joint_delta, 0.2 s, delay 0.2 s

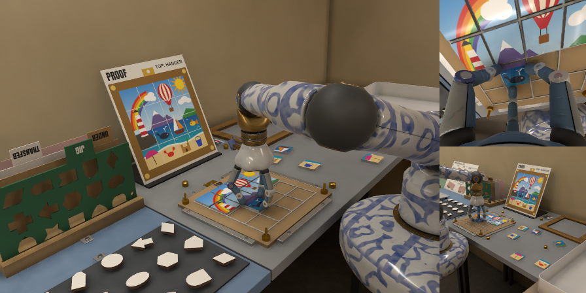R joints -89 68 -90 120 71 79 99, 399 185 850, 0 0 -100, -62 -78 0, 46, tips 0 -30 146, 27 16 146, -27 16 146. Torso joints 465. Base. Camera -178 769 1321, 71 -59 -37, -66 -75 -6

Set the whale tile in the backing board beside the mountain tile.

R501501502500502500500511t500491500i503502500m497502501 B500500500
